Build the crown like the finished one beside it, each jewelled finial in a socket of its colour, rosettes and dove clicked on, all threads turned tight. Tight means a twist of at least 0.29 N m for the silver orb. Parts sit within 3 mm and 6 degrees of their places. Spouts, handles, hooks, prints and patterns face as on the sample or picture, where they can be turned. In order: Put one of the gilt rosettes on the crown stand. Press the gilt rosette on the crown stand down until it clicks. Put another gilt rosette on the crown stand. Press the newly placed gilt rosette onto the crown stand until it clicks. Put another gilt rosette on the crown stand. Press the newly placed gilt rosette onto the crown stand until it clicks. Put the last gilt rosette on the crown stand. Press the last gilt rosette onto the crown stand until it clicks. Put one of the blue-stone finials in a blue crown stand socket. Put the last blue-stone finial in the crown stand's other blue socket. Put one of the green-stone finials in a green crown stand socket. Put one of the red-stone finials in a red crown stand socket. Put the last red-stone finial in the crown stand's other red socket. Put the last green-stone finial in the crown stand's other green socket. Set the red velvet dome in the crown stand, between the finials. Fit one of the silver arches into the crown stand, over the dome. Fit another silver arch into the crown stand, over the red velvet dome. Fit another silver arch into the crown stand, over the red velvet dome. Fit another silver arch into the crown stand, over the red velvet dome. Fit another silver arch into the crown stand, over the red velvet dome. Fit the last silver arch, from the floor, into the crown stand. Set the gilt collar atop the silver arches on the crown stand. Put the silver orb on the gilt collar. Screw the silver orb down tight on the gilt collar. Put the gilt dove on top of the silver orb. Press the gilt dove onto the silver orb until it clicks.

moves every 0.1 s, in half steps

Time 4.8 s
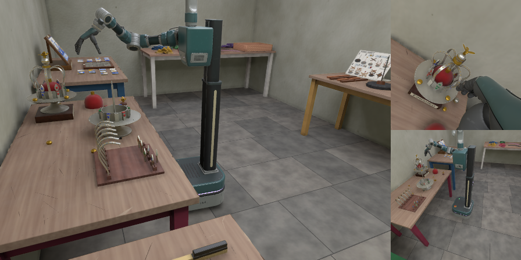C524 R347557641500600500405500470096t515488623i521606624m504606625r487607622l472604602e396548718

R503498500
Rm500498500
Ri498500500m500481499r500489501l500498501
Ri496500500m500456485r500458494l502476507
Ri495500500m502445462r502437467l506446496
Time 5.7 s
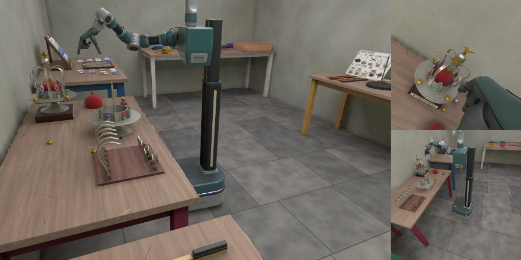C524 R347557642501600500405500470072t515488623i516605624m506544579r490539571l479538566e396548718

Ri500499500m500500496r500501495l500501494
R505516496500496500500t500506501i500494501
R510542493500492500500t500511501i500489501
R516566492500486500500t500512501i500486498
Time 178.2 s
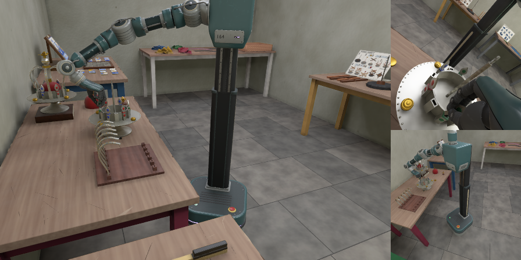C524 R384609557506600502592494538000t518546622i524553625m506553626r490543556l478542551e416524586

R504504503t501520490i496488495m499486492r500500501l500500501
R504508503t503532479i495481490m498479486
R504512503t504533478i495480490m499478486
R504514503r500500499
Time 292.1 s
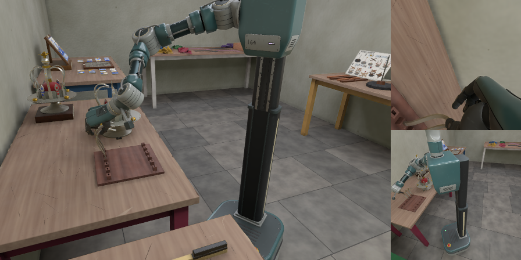C524 R410610476469581549410492457008t515530624i515564625m507544574r490540566l478539560e452530537

R502518500
hold
hold
R502498501
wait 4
R502498501
hold
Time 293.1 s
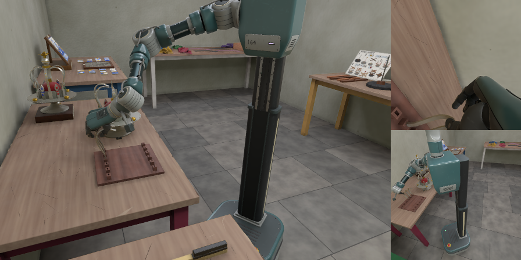C524 R410612476469581549410492456008t515530624i515564625m507544574r490540566l478539560e452532537

hold
R500508508499502502500
R494518516
R493524520498502500500
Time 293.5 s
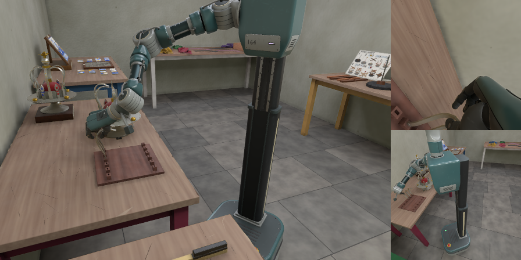C524 R409614478469581549410491457008t515530624i515564625m507544574r490540566l478539560e452532537

R492524518
R495518514
R500510506
hold
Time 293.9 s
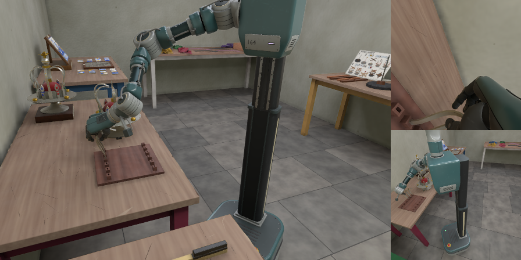C524 R408618480469582549410491458008t515530624i515564625m507544574r490540566l478539560e453534538

R502498501
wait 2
Rt500502500i500498500
Rt500504500i501496500
Rt500504500
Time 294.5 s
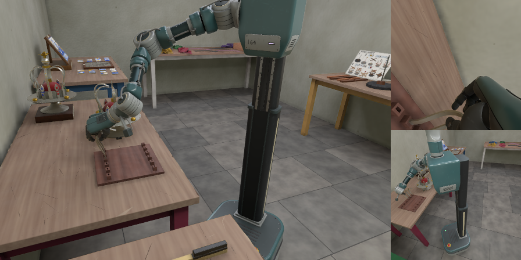C524 R408618480469582549410491458006t515532624i515562625m507544574r490540566l478539560e453534538

Rt500504500i501496500
Rt500504500i500496500
Rt500504500i500496500
Rt500504500i500496500
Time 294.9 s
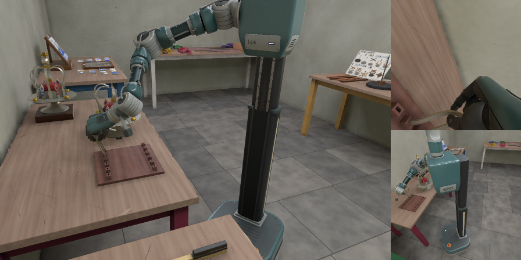C524 R408618480469582549410491458000t515537624i516557625m507544574r490540566l478539560e453534538

Rt499504500i500496500
hold
Rt500503499i500496499r500500499
Rt501507497i501492497m500500497r500500497l501501498
Rt502510496i502490496
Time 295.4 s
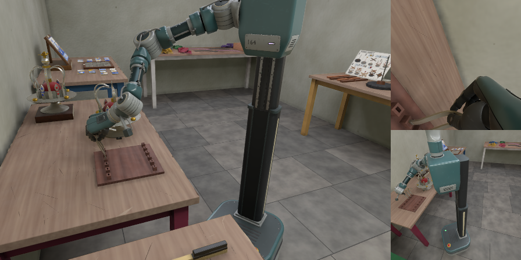C524 R408618480469582549410491458000t515538625i516555626m507544574r490540566l478539559e453534538

Rm500500497r500500497l501501497
R502492500t501511497i502490497m500500497r500500497
R502486500m500500497r500500497l500500498
R502474501m500500497r500500497l500500498
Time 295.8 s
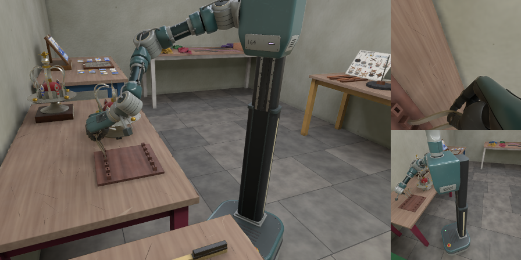C524 R408617480469582548410491458000t516539624i517554626m507544569r490540561l479540556e453533539

R504466501e493482506
R502462501i501490496m500500497r500501497l500501498e491478506
R502462500
R502468500m500500497r500501498l500501498
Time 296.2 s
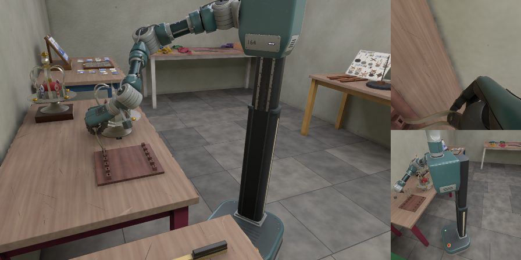C524 R408610480469582548410491458000t516539625i516554626m507544566r490541558l479541553e451529541

R502478500
Rm500501498r499501498l500501498
R502496501
hold
